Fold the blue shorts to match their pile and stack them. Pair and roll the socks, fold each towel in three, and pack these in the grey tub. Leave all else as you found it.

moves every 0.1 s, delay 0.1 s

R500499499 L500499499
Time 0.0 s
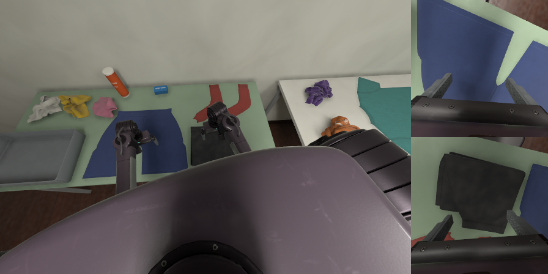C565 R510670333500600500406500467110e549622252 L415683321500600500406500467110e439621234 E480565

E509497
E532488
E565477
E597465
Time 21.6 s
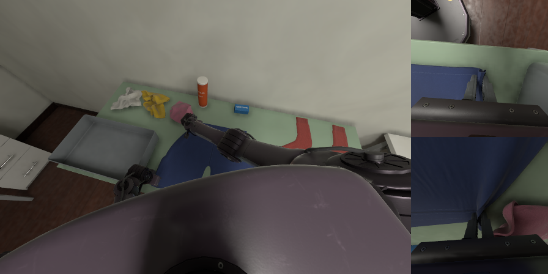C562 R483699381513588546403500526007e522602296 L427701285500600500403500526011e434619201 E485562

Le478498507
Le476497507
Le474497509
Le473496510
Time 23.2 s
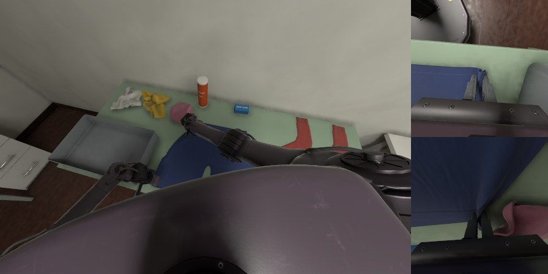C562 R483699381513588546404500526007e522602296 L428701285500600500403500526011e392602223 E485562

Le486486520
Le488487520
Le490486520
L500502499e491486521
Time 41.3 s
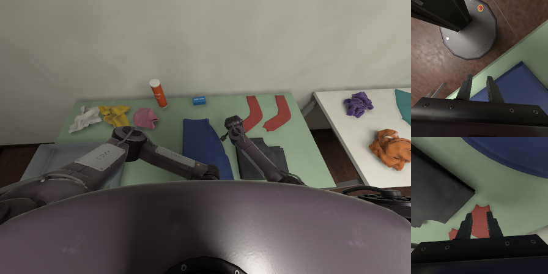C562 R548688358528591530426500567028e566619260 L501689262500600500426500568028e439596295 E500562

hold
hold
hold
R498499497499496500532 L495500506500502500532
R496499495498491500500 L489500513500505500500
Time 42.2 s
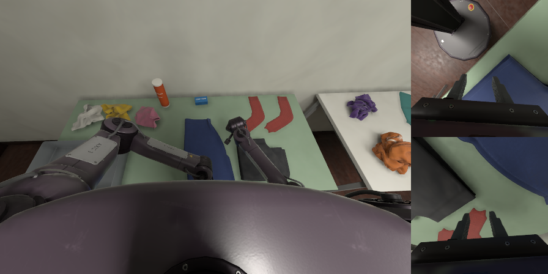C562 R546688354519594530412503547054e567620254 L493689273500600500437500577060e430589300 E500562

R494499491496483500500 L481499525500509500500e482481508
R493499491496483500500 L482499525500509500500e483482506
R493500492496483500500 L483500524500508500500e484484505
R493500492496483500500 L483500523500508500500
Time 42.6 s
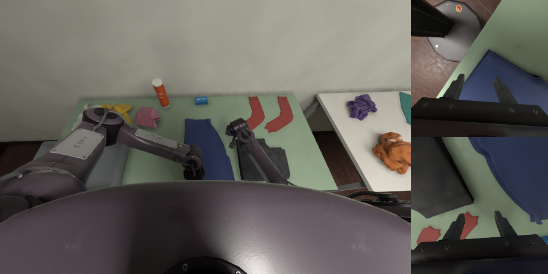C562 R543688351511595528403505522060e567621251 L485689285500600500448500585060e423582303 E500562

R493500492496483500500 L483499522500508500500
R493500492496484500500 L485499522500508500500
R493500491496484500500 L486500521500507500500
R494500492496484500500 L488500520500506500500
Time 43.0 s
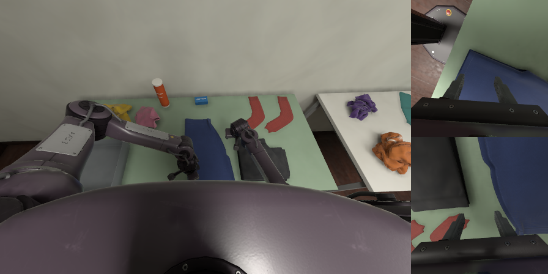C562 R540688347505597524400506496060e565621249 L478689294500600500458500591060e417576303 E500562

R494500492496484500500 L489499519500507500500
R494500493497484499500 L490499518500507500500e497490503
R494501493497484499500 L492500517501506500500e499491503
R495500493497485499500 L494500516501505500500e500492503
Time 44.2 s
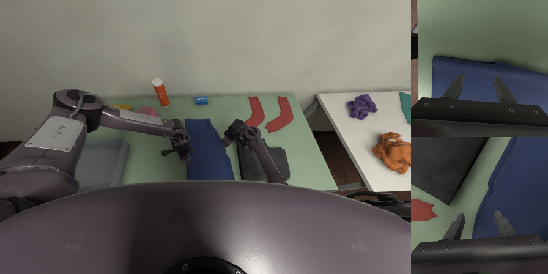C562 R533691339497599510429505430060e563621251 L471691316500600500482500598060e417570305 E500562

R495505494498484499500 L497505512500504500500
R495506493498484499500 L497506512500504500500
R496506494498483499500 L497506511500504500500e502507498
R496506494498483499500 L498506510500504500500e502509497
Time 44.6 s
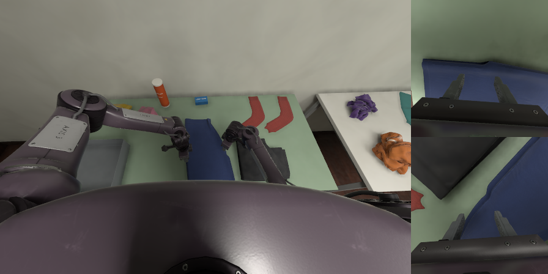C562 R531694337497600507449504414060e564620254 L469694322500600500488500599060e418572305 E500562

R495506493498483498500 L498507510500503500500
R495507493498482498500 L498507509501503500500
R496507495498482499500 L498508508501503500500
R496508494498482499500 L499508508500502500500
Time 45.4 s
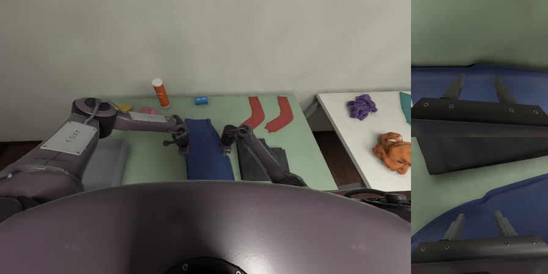C562 R527701332500600500499500400060e566618261 L468701329500600499496501600060e422577304 E500562

hold
L500500499
hold
hold
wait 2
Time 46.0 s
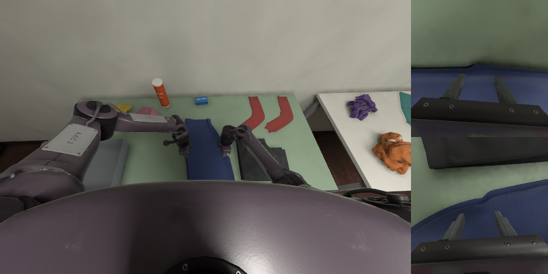C562 R527701332500600500503500400060e566617262 L468701330500600500496500600060e422578304 E500562

hold
L501499499
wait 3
R500504499 L500504499
R500510499 L500509499
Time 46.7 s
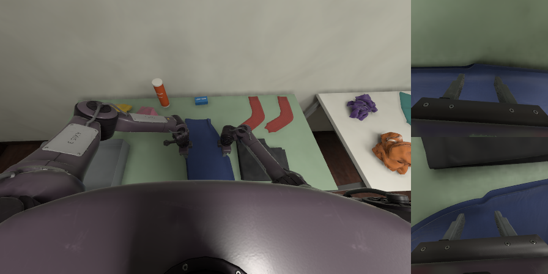C562 R526702332500600500503500400060e566617262 L468701330500600500496500600060e423579304 E500562

R501516499 L500514499
R501518499500499500500 L500517500
R502515499 L500515499
R501510499 L501510500501500500500
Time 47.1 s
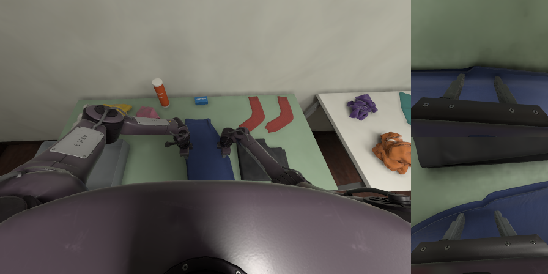C562 R527709332500600500504500400060e566616265 L469708330500600500496500600060e427583302 E500562

hold
R500500499
hold
hold
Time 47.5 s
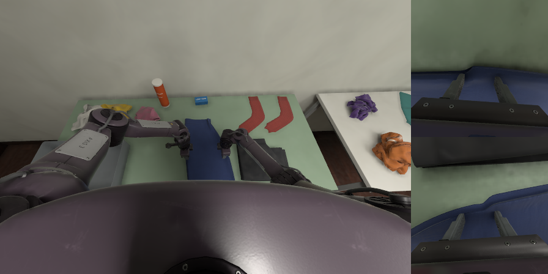C562 R527711332500600500504500400060e566616265 L469710330500600500496500600060e427584302 E500562

R500500499 L499500499
R500502499 L500501499
R500503499 L500501498
R500503499 L500501499
R500503499 L499501499
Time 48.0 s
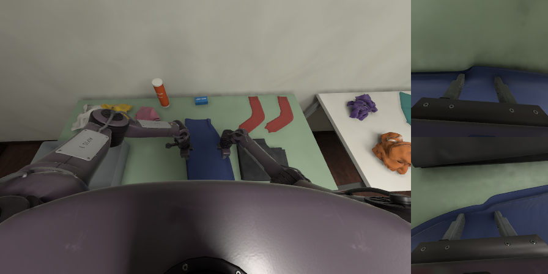C562 R527712332500600500504500400060e566616266 L469711330500600500496500600060e427585302 E500562

R499502499 L500501499
L500502499
R500502499 L500503499
L500502499
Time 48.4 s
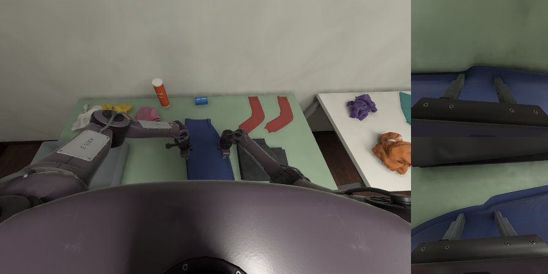C562 R527713332500600500504500400060e566616266 L469712330500600500496500600060e428586302 E500562

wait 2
R500502499500500500490 L499500499500500500490
R500502499500500500490 L500501499500500500490
R500502498501500500490 L500502499500500500490
hold
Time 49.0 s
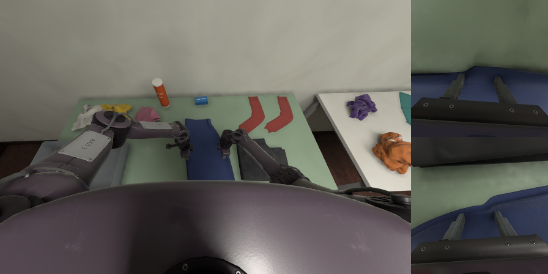C562 R527713333500600500505500400060e566616267 L469712330500600500496500600058e429586302 E500562

L499501499500500500490
R500502499500501500490 L499502499500500500490
R500502499500501500490 L499502499500500500490
R501503498500500500490 L499502499500500501490
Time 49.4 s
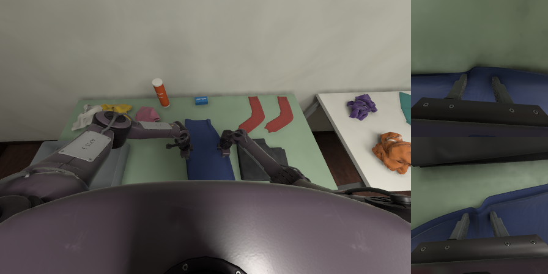C562 R527713333500600500504500400041e566616267 L469713331500600501496499600051e429586302 E500562

R501502498500500500490
R501502498500500500490 L499502498499500500490
R501503498500500500490 L499503498499500500490
R501503498500500499490 L499503498500500500490
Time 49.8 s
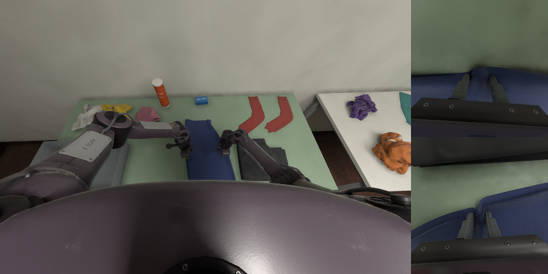C562 R527713333499600500504500400023e566616267 L469713331500600500496500600041e429586302 E500562

R501503498500500499490
R501503499500500500492
R501503499500500500492 L499502498500500500490
R501503499500500500494 L499502498500500500490
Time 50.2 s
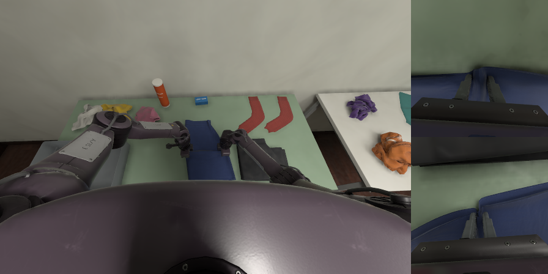C562 R527713333500600500505500400012e566616267 L469713331500600501496499600023e429586302 E500562

R501503498500500500494 L499503498499500500490
R501503498500501499494 L499503498499500501490
L499503498500500501492
L499503498500500500492
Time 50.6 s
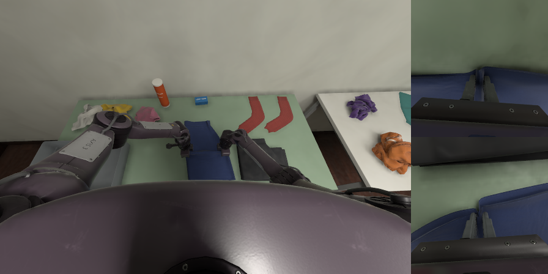C562 R527713333500600500504500400011e565616267 L469713331500600501496499600009e429586302 E500562

L499503498499500500495
L499503498499500500495
R501504499
hold
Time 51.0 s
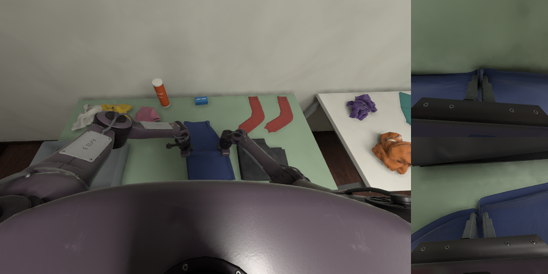C562 R527713333500600500504500400011e565616267 L469713331500600500496500600007e429586302 E500562

R502504498500500500500
L499502499
R501503498
hold
R502504498
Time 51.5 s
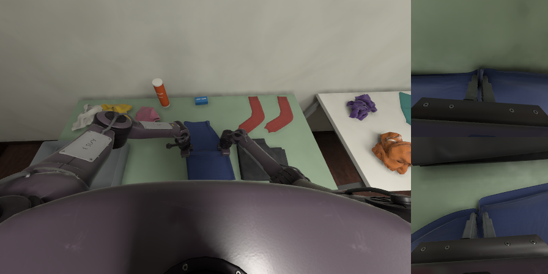C562 R527713333500600501504501400011e566616267 L469713331500600500496500600007e429586302 E500562

L499503498
hold
hold
L499502499
hold
L499503499
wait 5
R502495498 L499495498
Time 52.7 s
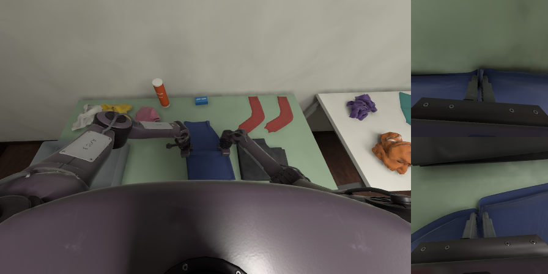C562 R527713333500600501504501400011e566616267 L469713331500600500496500600007e429586302 E500562

R502486499499501499500 L499486499
R501475500 L499475500
R500467499 L499466499500501500500
R500464499 L499463499501501500500
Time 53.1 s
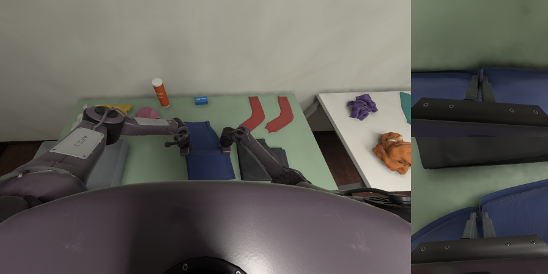C562 R527703332500600500504500400011e567617262 L468703330500600500497500600007e423580302 E500562

R500463500502500500500 L500463499502500500500
R500464501504500500500 L500464501504500500500e486478504
R501466502506500500500 L499466502506500501500e487479503
R500473502506500500500 L500473501506500501500e489484501
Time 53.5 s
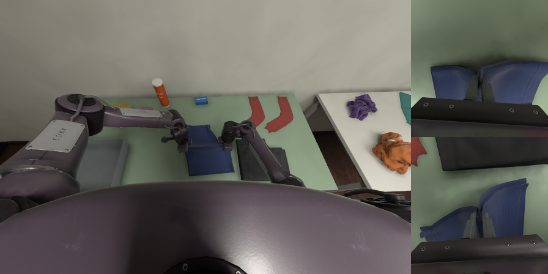C562 R527687333500600506504506400011e565619258 L468687331500600507497493600007e415570304 E500562

R500481501504500500500 L500482500504500500500e492490500
R500490500 L500490500502500500500
R500497499501500500500
hold
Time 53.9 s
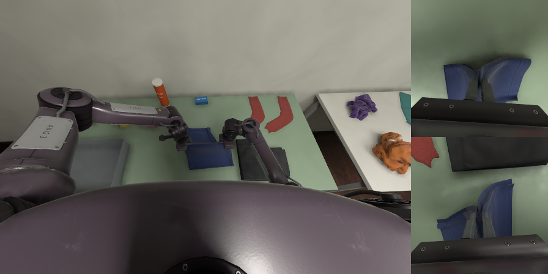C562 R527682334500600510504510401011e565620256 L468682332499599510497490599007e413567304 E500562

hold
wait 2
R501500499 L500499499
R501500499
hold
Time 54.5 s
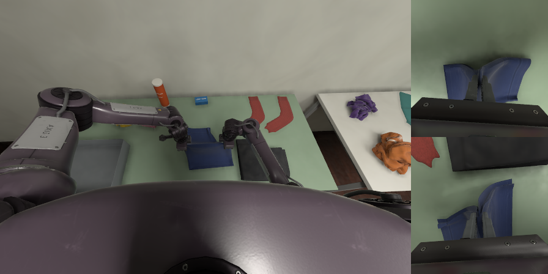C562 R527682334500600510504510401011e565620256 L468682332499599510497490599007e413568304 E500562

hold
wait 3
R501492499501501500500 L500492500502500500500
R501483501503501500500 L500483501503500500500
R499474503504500500500 L500475503504500500500
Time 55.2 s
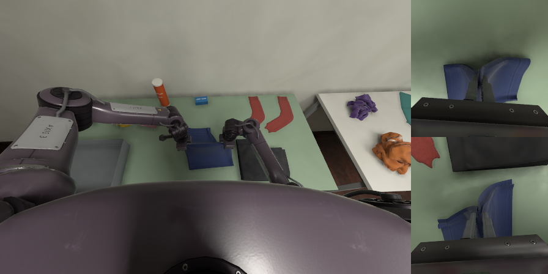C562 R527680334500599511503511401011e564620254 L468680332500599512497488599007e411566304 E500562

R499469504505500500500e480503494 L499470504505499500500
R500468506506500500500e479503492 L499467506506499500500
R500468507506500500500e481502495 L499468507506500501500
R500467508506500500500e484501496 L500468508506500501500
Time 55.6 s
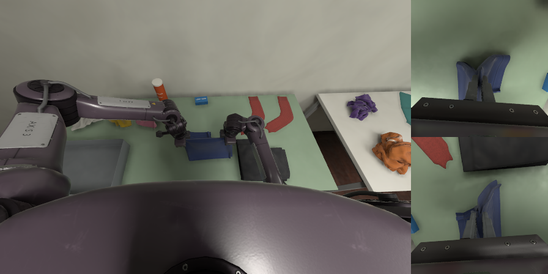C562 R527667337499598519503519402011e555621251 L468667335500598520496481598007e407559304 E500562

R500467509507500500500e487500498 L500468509507500500500
R500468510508500500500 L500468510508500500500
R500468511508500500500 L500468511508500501500
R501468513508500500500 L500468513508500501500e498484500
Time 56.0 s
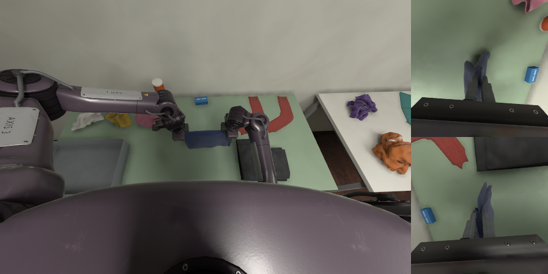C562 R527653342499596530504530405011e550621250 L468653339499595530496470595007e404552303 E500562

R500470513508500500500 L500470513508500500500e497484499
R500476511507500500500 L500476510506500500500
R500483507505500500500 L500484507505500501500
R500491503 L500491504
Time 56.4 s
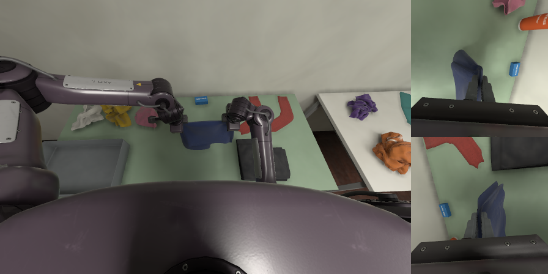C562 R527641347499592539503539408008e548621253 L468641345499592539496461592007e403546302 E500562

hold
R501499499
hold
hold
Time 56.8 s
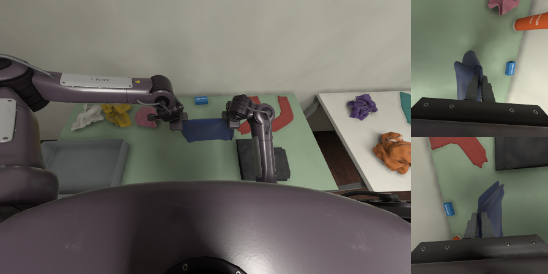C562 R527640348499592540504540409008e548621253 L468640345498591541497459591007e403546302 E500562

hold
hold
hold
B500498500
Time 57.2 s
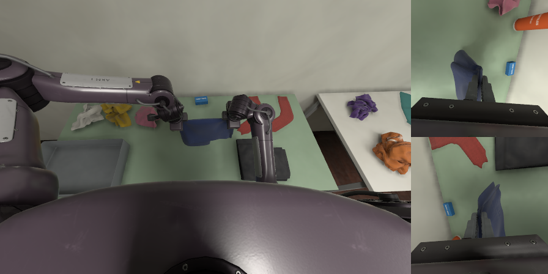C562 R527640348499592540504540409008e548621253 L468640345498591541497459591007e403546302 E500562

B501492500
B501483500
B502473500
B502465500
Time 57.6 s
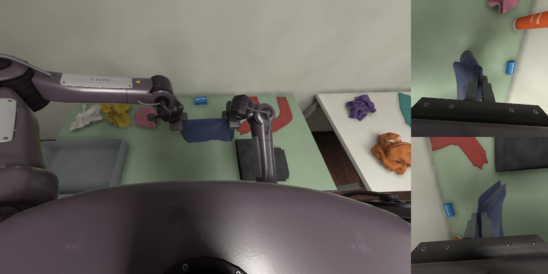C562 R528640348500592540504540409008e552621253 L469641345499591541496459591007e407546302 E500562

B503457500
B503451500
B504445501
B504442501
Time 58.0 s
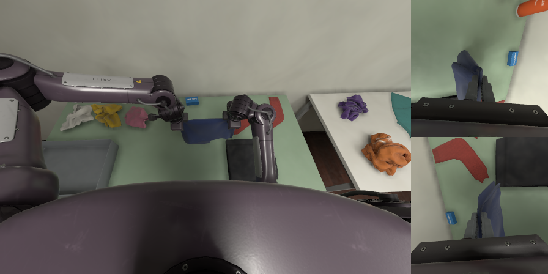C562 R527640348499592540503540409008e552621253 L468640345498591541497459591007e407546302 E500562

B504439501
B504438500
B505438500
B505440500
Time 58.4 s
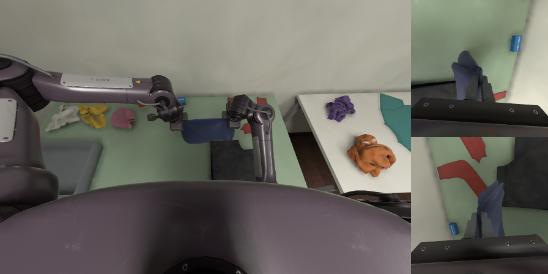C562 R527640348499592540504540409008e552621253 L468640345498591541497459591007e406546302 E500562

B504443500
B503446500
B503452501
B503459501
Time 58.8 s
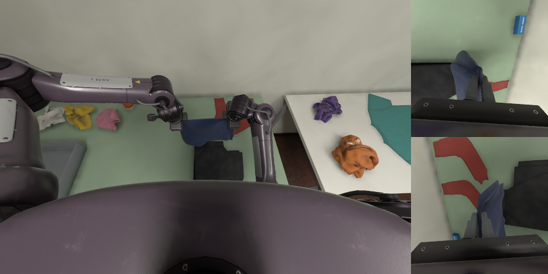C562 R526640348499592540503540409008e550621253 L468640345498591541497459591007e404546302 E500562

B502467500
L497499499 B501476500
B501485500
B501493500
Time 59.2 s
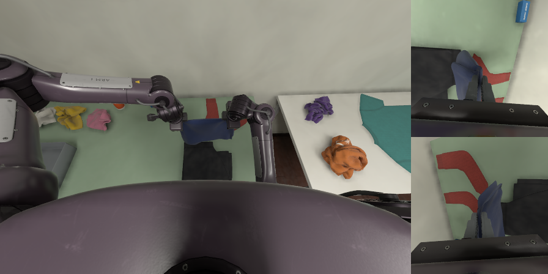C562 R526640348499592540503540409008e547621253 L467640345498591541497459591007e402546302 E500562

hold
hold
hold
hold
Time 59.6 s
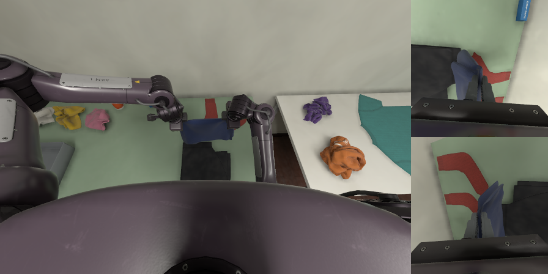C562 R527640348499592540504540409008e548621253 L468640345498591541497459591007e403546302 E500562

hold
hold
hold
hold
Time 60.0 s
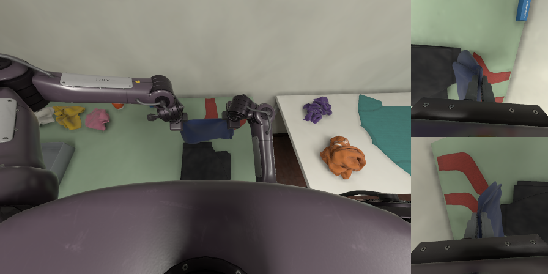C562 R527640348499592540503540409008e548621253 L468640345498591541497459591007e403546302 E500562

hold
hold
hold
hold
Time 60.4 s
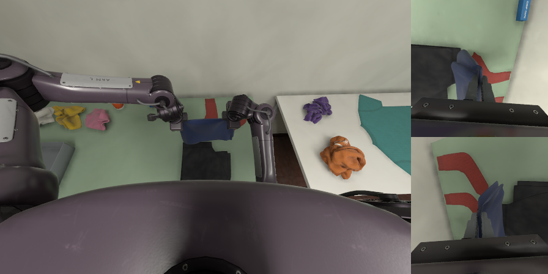C562 R527640348499592540504540409008e548621253 L468640345498591541497459591007e403546302 E500562

hold
hold
hold
hold
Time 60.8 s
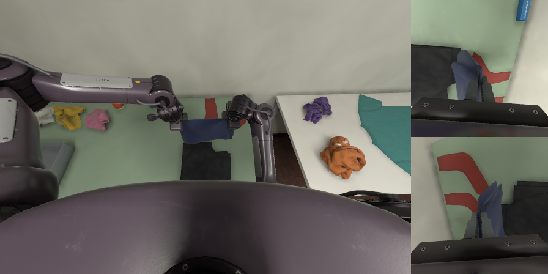C562 R527640348499592540504540409008e548621253 L468640345498591541497459591007e403546302 E500562

hold
hold
hold
hold
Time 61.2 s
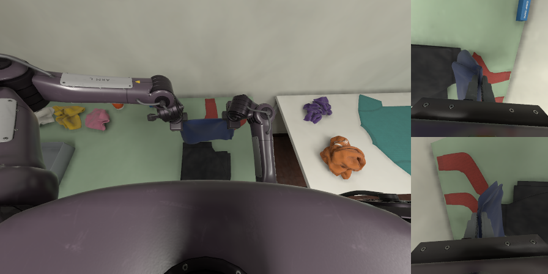C562 R527640348499592540504540409008e548621253 L468640345498591541497459591007e403546302 E500562

hold
hold
hold
hold
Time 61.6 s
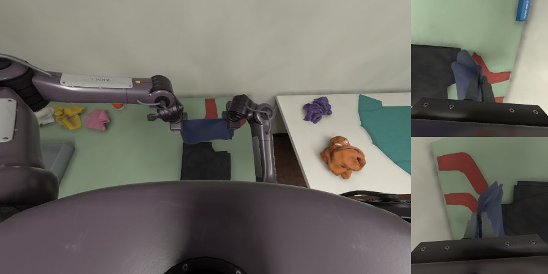C562 R527640348499592540504540409008e548621253 L468640345498591541497459591007e403546302 E500562

hold
hold
hold
hold
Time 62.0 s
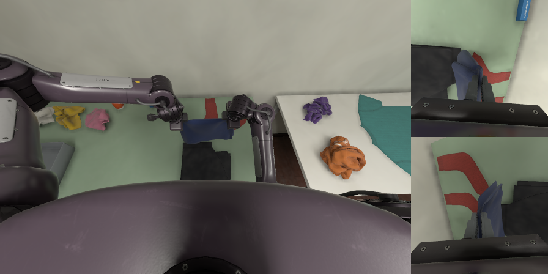C562 R527640348499592540504540409008e548621253 L468640345498591541497459591007e403546302 E500562

hold
hold
hold
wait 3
R499500507 L499499508
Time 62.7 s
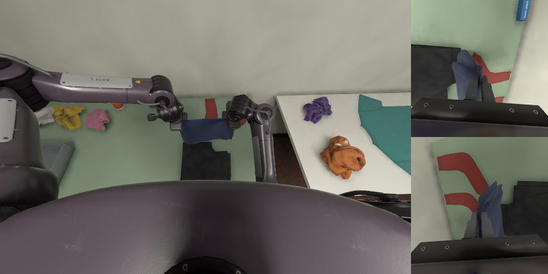C562 R527640348499592540504540409008e548621253 L468640345498591541497459591007e403546302 E500562

R498501515501500501500 L498501517501500500500
R498505516502500501500 L498506518502500500500
R499511510503500500500 L499511512502501500500
R500518500503501500500 L500518500503501500500
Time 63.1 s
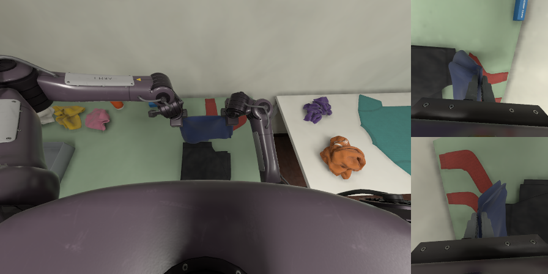C562 R526643354499591542503542410008e558619259 L467643352499591542497458591007e404548302 E500562

R501523490503500501500 L501522490503500500500
R502524483503500501500 L501523483503500500500
R502522480503500500500 L501521481503500500500e501511500
R501521479503500500500 L500520480503500500500e502509500
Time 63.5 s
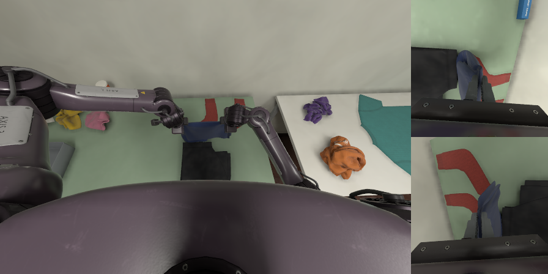C562 R526654349499589546503546411008e579616257 L467654347499589546497454589007e403554302 E500562

R500520478503500501500 L500520478503500500500
R500519477503499501500 L501519477503500500500
R500519477503499500500 L500519478504500500500
R501519478503500500500 L501519479504500500500
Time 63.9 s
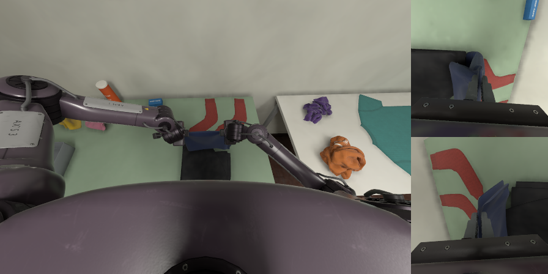C562 R526663339498587550503550413008e595608256 L467662338499587550497450587007e403559302 E500562

R501518479504500501500 L500519479504500501500
R500518479505500501500 L500518479505500501500e507511502
R500519479505500500500 L501518479505500500500e508510502
R501519479505500500500 L501518479506500500500e510510503
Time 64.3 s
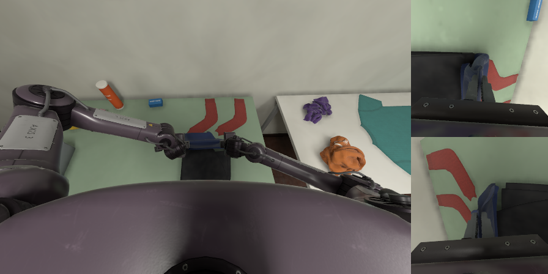C562 R526671331498583555503555417007e604600259 L468671329498583555498445583007e406564302 E500562

R501518479506500500500 L500518478506500500500e513509505
R500518478506500500500 L500518478506500500500e517510506
R501518478506500500500 L500518479505500500500e521511506
R501518478506500501500 L500518479505500500500
